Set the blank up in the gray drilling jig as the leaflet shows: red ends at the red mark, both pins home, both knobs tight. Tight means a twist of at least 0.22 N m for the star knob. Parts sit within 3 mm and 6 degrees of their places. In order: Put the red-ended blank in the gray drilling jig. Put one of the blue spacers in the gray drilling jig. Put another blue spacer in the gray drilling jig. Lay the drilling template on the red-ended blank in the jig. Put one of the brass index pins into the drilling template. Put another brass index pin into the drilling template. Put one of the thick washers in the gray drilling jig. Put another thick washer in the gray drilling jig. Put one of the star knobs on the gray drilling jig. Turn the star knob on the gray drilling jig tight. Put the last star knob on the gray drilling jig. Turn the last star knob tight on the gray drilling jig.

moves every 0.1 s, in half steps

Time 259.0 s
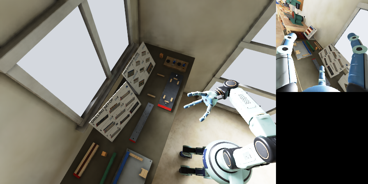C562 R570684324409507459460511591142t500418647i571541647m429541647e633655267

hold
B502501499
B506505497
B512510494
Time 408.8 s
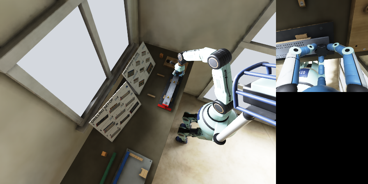C562 R590790455500600500594500534032t500476646i520513646m478510647e621671397

R501500503501620498500
R501498503503618499500
R501500503503614499500t500510496i489493495m515494494
R501500503501602498500t500503499i496498499m505498499
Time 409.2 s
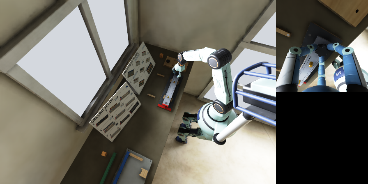C562 R589790455500600500586500448032t500477646i521513646m478511647e621671397

R501500503500582500500t500499500i501500500m499500500
R501500503500548500500t500497500i502501500m497501500
Rt500495500i504502500m496502500
Rt500493500i506503500m495503499
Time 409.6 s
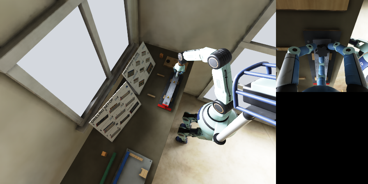C562 R590790455499600500559500420039t500473646i523514646m475513647e621671397

Rt500495500i504502500m496503499
Rm498502499
R500500500500492500500m500501500
R500500500500450500500
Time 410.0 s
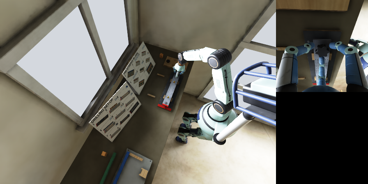C562 R590790455500600500561500421048t500468646i527516647m472516646e621671397

R500500500500406500500
R500500500499386502500
R500500500499382502500
R500500500499382502500
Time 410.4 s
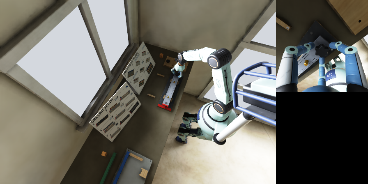C562 R590790455500600500599500489047t500468646i527516647m472516647e621671397

R500500500499382502500
R500500500499380502500
R500500500499382502500
R500500500499380502500
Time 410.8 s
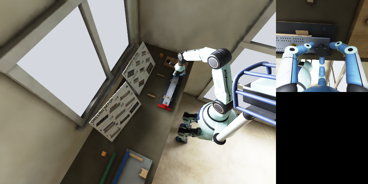C562 R590790455500600500571500570047t500468646i527516647m472516647e621671397

R500500500499382502500
R500500500499382502500
R500500500499382502500
R500500500499378502500
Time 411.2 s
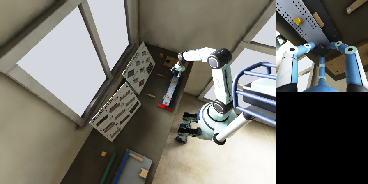C562 R590790455499600500489500599047t500468646i527516647m472516647e621671397

R500500500500382500500
R500500500500380500500
R500500500499382502500
R500500500499382502500
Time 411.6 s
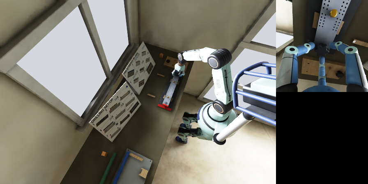C562 R590790455500600500416500554047t500468646i527516647m472516647e621671397

R500500500499380502500
R500500500500380500500
R500500500500380500500
R500500500499382502500
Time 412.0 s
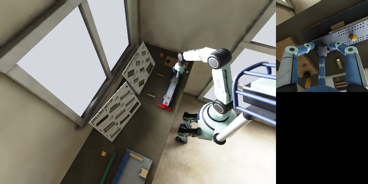C562 R590790455500600500406500467047t500468646i527516647m472516647e621671397

R500500500499386502500t500505500i496497500m504498500
R500500500500396500500
R500500500500420500500i496498500m504497500
R500500500500452500500t500504500i496498500m504497500
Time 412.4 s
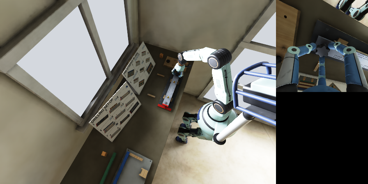C562 R590790455500600500454500411039t500473646i524514647m476514647e621671397

Rt500504500i496498500m504497500
Rt500504500i500499500m502499500
Rt500499500i499499499
R500500500500508500500t500504498i492495497m508496497
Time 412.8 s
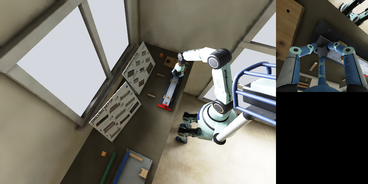C562 R590790455500600500461500408036t500476647i523514647m477513647e621671397

R500500500500550500500t500510496i485492494m514492494
R500500500500594500500t500513495i482490492m518490491
R500500500500616500500
R500500500501618498500
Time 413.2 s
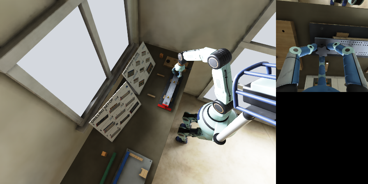C562 R590790455499600500416499445032t500477646i522512646m479512646e621671397

R499500502501620498500m516491492
R499500502501620498500
R499498502501620498500i482492492
R497500501500620500500
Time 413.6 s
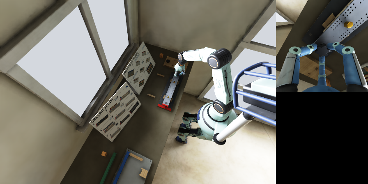C562 R590790455500600500405500531032t500476646i523512646m479512646e621671397

R497500501502620501500
R499498502501620498500
R499500502501622498500
R498500504501620498500
